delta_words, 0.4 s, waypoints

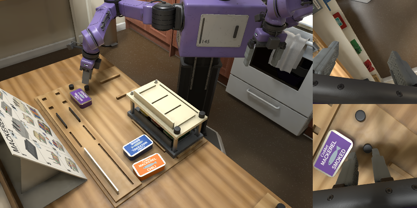R -278 682 914, -25 97 2, 10 0 100, 29. L 403 499 805, 0 100 0, 100 0 4, 94. Base. Camera 757, 3 67 74, 100 -4 0

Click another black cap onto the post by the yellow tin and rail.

R left 6 down 46 away 7 ccw 1 tipleft 1 L near 1 B500500500
